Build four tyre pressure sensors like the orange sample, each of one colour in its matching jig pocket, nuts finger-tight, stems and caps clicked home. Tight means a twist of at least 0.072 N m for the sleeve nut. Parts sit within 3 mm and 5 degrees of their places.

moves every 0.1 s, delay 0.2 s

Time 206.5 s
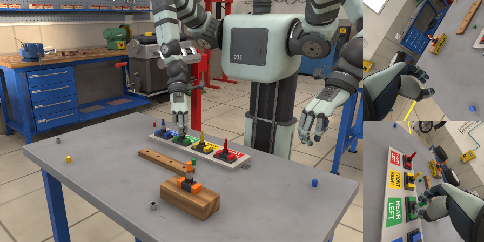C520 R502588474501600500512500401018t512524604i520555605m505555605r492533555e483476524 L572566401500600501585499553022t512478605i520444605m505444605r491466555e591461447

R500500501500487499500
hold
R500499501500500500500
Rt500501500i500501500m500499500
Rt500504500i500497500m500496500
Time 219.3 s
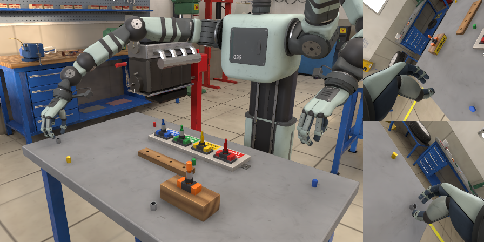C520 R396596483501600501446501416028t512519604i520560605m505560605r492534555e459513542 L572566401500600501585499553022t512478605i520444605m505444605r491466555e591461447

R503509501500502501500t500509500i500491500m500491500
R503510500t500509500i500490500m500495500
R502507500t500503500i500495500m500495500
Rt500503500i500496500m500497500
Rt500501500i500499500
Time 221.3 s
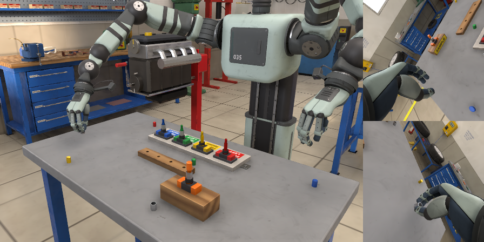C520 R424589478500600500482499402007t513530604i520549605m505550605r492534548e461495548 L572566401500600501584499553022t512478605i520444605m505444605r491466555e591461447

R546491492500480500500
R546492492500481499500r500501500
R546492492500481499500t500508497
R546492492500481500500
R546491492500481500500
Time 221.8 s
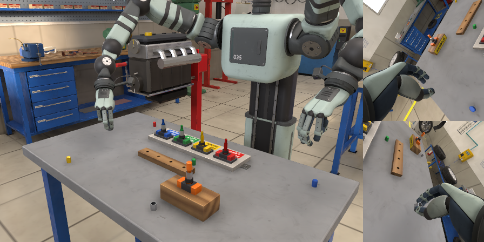C520 R448585473500600499517499401007t513530604i520549605m505550605r492535547e464488545 L572566401500600501585499553022t512478605i520444605m505444605r491466555e591461447

R546491492500481500500
R546492492500481500500
R546492492500481499500
R546491491500480499500
R546492492500481500500
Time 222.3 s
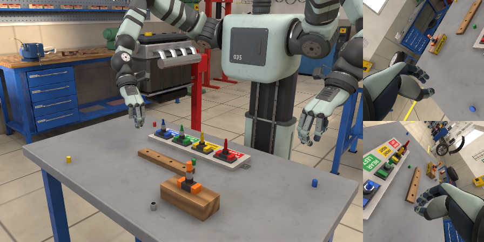C520 R471581469500600499549499413007t513530604i520549605m505550605r492536547e469482538 L572566401500600501585499553022t512478605i520444605m505444605r491466555e591461447

R546492492499481500500e511496483
R546492493500481500500
R546492493500480500500
R546491492500481500500
R545493492500481499500
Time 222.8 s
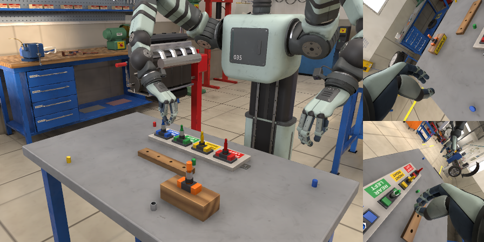C520 R495576464501600499576499435007t513530604i520549605m505550605r492536547e476479529 L572566401500600501585499553022t512478605i520444605m505444605r491466555e591461447

R541496493500482499500
R534502494499484500500
R520509497
R509512500
R501508501500500499500
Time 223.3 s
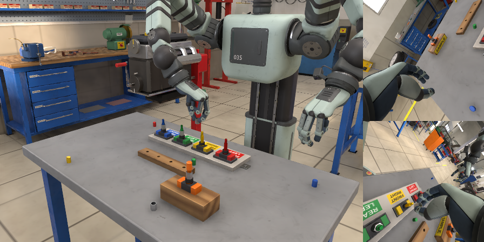C520 R514575460501600499591498460007t513530604i520549605m505550605r492536547e484478520 L573566401500600501584499553022t512478605i520444605m505444605r491466555e591461447

hold
hold
hold
R501502501
R500505501500500501500
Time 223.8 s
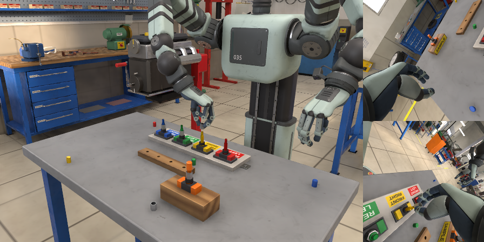C520 R517578460502600499592498462007t513530604i520549605m505550605r492536547e484481517 L572566401500600501585499553022t512478605i520444605m505444605r491466555e591461447

R500507501
R500507501
R500506501
R500505502
R500504502
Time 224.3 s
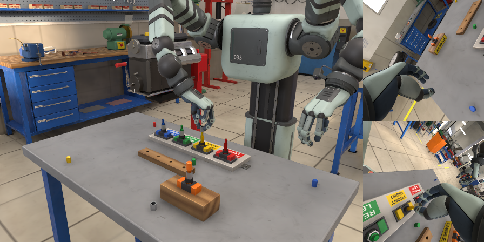C520 R517581459501600499592499462007t513530604i520549605m505550605r492536547e484482516 L572566401500600501584499553022t512478605i520444605m505444605r491466555e591461447

R500503501t499508498m499494497
R500501501
hold
hold
Rt501509497i500496499
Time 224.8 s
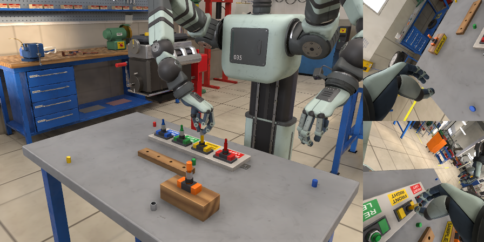C520 R517583459501600499593499462006t512530604i520548605m504549605r492536547e484484515 L572566401500600501585499553022t512478605i520444605m505444605r491466555e591461447

R500500501
R500503501
R500507502500500499500
R500510502
R500511501t502509497i498495498m501495498
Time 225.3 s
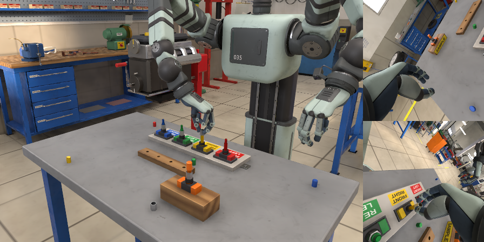C520 R517583459501600499592499462006t512530604i520548605m504549605r492536547e484484515 L572566401500600501585499553022t512478605i520444605m505444605r491466555e591461447

R500510501
R500508502
R500504502
hold
hold
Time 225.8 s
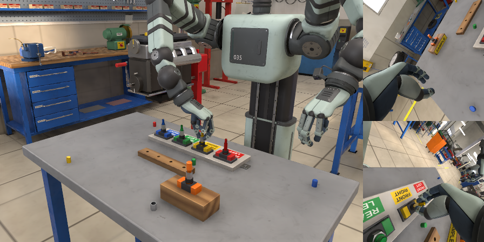C520 R517589459502600499592498462006t513530604i520548605m505549605r492536547e483488513 L572566401500600501585499553022t512478605i520444605m505444605r491466555e591461447

hold
R500502501500507500500
R500502501500517500500
R500502502501531500500e491497511
R500502502501542500500
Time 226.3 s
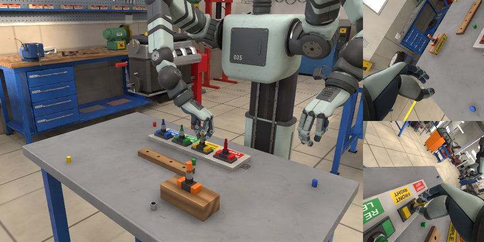C520 R517589459502600499590497456006t513530604i520548605m505549605r492536547e483488513 L572566401500600501585499553022t512478605i520444605m505444605r491466555e591461447

R500502502501549500500
R501502502501550500500
R501502502501549500500t500510497i499496499
R501503502501548500500
R501503502501546500500e533496475
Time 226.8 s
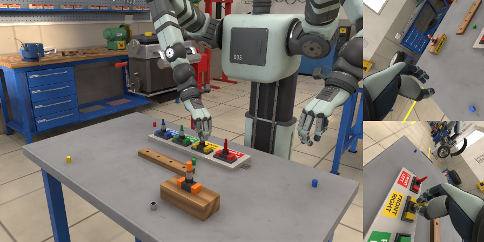C520 R517589459502600499534499406006t512530604i520548605m505549605r492536547e482484517 L572566401500600501584499553022t512478605i520444605m505444605r491466555e591461447

R501503502500543500500
R500503502500543500500
R500503502501544500500e543509471
R500503502501545500500e526523474
R500502502500543500500e519526478
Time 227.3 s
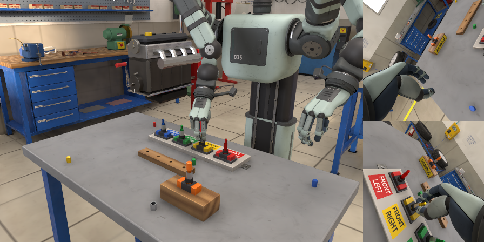C520 R517589459502600499450500413005t511530604i520547605m505550605r492536547e503481503 L573566401500600501584499553022t512478605i520444605m505444605r491466555e591461447

R500502502500536499500t503510497i499497499m499494498
R500502502500521500500
hold
hold
hold
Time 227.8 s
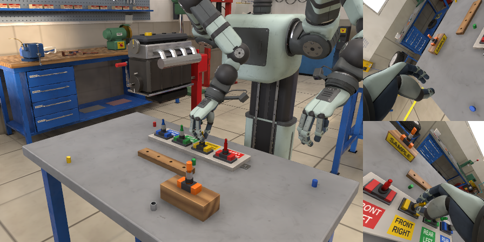C520 R518589459502600499416501446005t511530604i520547605m504549605r492536547e510488497 L573566401500600501585499553022t512478605i520444605m505444605r491466555e590461447

R500502502t502506498i500498499m500497498
R500501502t500501500i500499500m500499500
R500500501t500499500i500501500m500501500
R500499501501500500500
R500498501t500499500i500501500m500502500
R501497501500497501500t500499500i500502500
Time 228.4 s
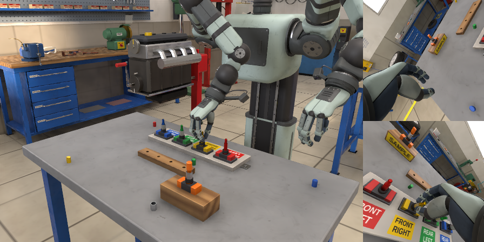C520 R517589459502600499416501446007t511529604i520548605m504550605r492536547e511488497 L572566401500600501585499553022t512478605i520444605m505444605r491466555e590461447

R500497502500483501500t500496500i500504500m500505500
R500498502500468501500i499505500
R499499503500458500500t500498500i500503500
R499500503500455499500t501499500i500503500r500499504
R499500502500455499500t501499500m501500500r500498505
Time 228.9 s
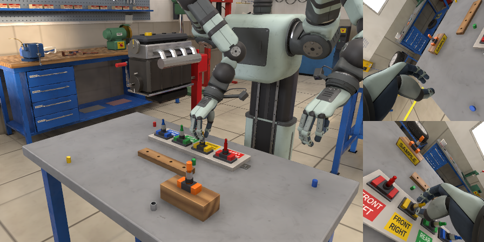C520 R518588459500600500436500424016t511525604i520553605m504554605r492536547e503485502 L573566401500600501585499553022t512478605i520444605m505444605r491466555e591461447

R499499501499456500500r500498506
R500499501499457500500r500499505
R500499502500454499500
R500499501500450499500
R499499501500448499500
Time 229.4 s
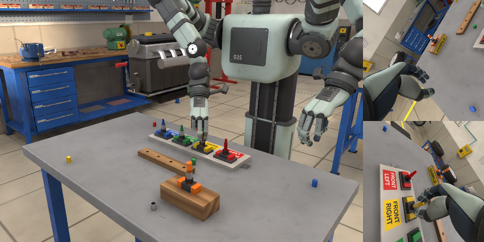C520 R517588460500600500508500400018t512524604i520555605m505555605r492533554e479486518 L572566401500600501585499553022t512478605i520444605m505444605r491466555e591461447

R500499501500447499500
R500499500500447499500
R500500500500447500500
R499500501500447500500
R500499501500447500500
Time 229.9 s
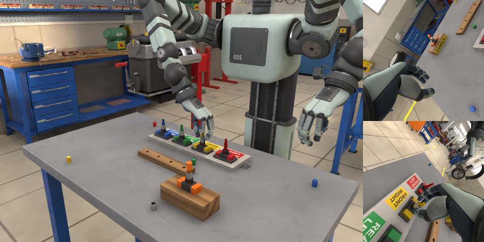C520 R517588459501600500584500446018t512524604i520555605m505555605r492534555e478490517 L572566401500600501585499553022t512478605i520444605m505444605r491466555e591461447

R500499501500447500500
R501499501500448500500
R501500502500452500500
R500500502500460500500
R500499502501476500500
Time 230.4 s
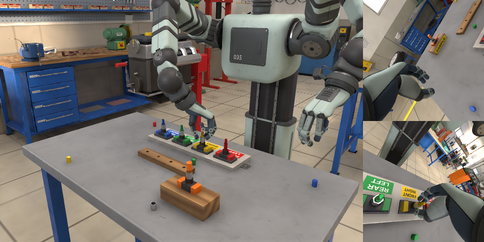C520 R517588459501600500593500537018t512524604i520555605m505555605r492534555e495494501 L572566401500600501584499553022t512478605i520444605m505444605r491466555e591461447

hold
hold
hold
R500500502499502500500t500501500i500499500m500499500
Rt500504500i500496500m500496500
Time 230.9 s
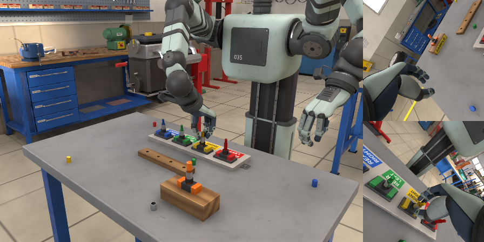C520 R517588459501600500578499562018t512524604i520555605m505555605r492534555e500495498 L572566401500600501585499553022t512478605i520444605m505444605r491466555e591461447

R500499501500502500500
R500499501500501500500i500496500m500496500
Rt500503500i500496500m500496500
R500500502500501500500t501502499i499499499m500499499
R500501502500507500500t501506498i499498499m500497498r500500498
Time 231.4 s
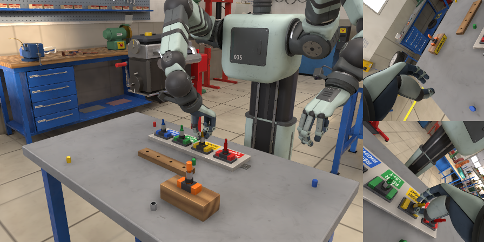C520 R517588459501600500580499560011t512528604i520551605m505552605r492534555e499495498 L573566401500600501585499553022t512478605i520444605m505444605r491466555e591461447

R500502502500517500500t501503499i499500500m500499499
R499502502499533500500t500504499i500499500m500498499r500500497
R499501503499546500500i500497499m500497499
R500500503500553500500t501505499r500500498e460494533
R501500503500555500500t502506498i499496498m500497499r500500498
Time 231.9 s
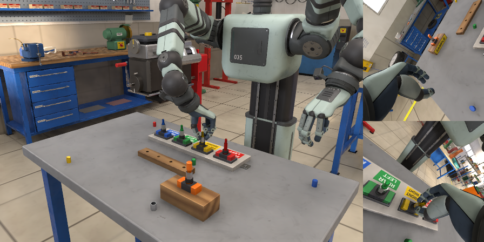C520 R517589459501600500592500539009t512529603i520551605m505551604r492534553e493494502 L573566401500600501585499553022t512478605i520444605m505444605r491466555e591461447

R501500502500555500500t502507498i499496499m500496499r500500498
R501500502499555500500t502508498i499495499r500500498
R501500502499555500500r500500498
R501500502499556500500r500501498
R501500501500555500500t503509497e503496499
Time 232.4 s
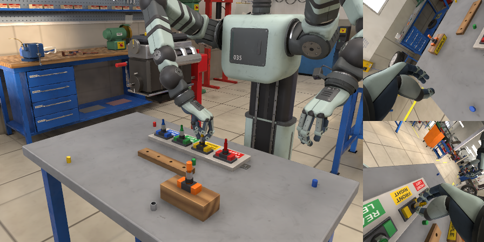C520 R517589460500600500578500438007t511530603i520550605m506549605r492534550e476490520 L572566401500600501585499553022t512478605i520444605m505444605r491466555e591461447

R501501501500553500500
R501501501500548500500e522497477
R501501500500545500500t503508498i499494498m499496499r500501499
R501501500500543500500
R501500500499544501500
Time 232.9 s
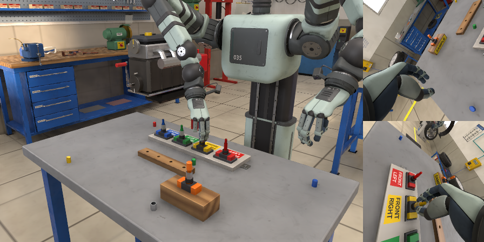C520 R517589460501600500497500400007t512530603i520550605m506550605r492535548e484487513 L572566401500600501584499553022t512478605i520444605m505444605r491466555e591461447

R501500500500543501500
R501501500500544501500e546510471
R501501500500544501500
R501501501500533501500
hold
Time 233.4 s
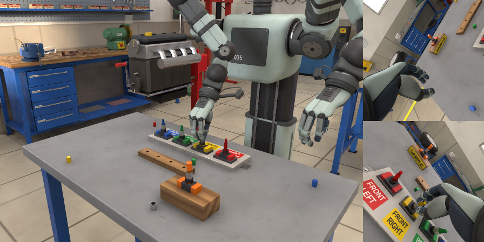C520 R517589459501600499429501430006t512530604i520549605m505549605r492536547e507488498 L573566401500600501584499553022t512478605i520444605m505444605r491466555e591461447

hold
hold
R500500501t502506498i499496499m500498499
Rt500501500i500499500m500499500
Rt500499500i500501500m500501500
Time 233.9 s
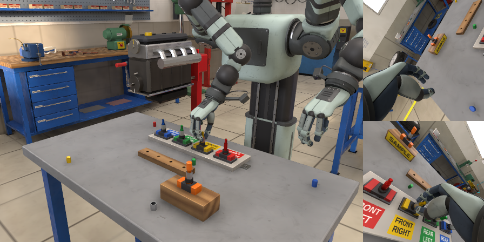C520 R517589459500600500416500446007t512530604i520550605m505549605r492536547e510489497 L572566401500600501585499553022t512478605i520444605m505444605r491466555e590461447

hold
Rt500499500i500501500m500502500
Ri500501500
Rt500497500i500504500m500504500
Rt501496500
Rt500497500
Rt501498500m500502500r500499504
R500499502
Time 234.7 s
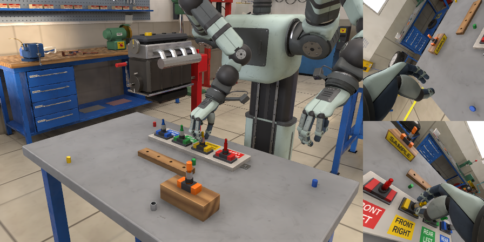C520 R518589459500600500416500446015t512525604i520554605m505553605r492536547e510489497 L573566401500600501585499553022t512478605i520444605m505444605r491466555e591461447

R500498502r500500505
R500497501r500499505
R500497501
R500498502500496500500
R500499502500481500500
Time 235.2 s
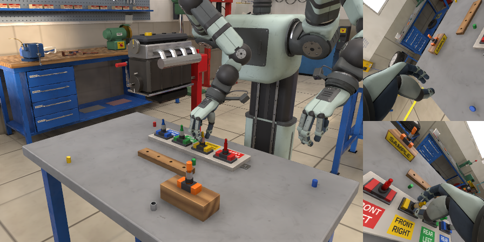C520 R518589459500600500416500446018t513524604i520555605m505555605r492534553e510489497 L572566401500600501585499553022t512478605i520444605m505444605r491466555e591461447

R499499502500465500500r500500501
R499499502500457500500
R499499503500455500500
R499500503500454500500e462488530
R500500502500454499500e479482526
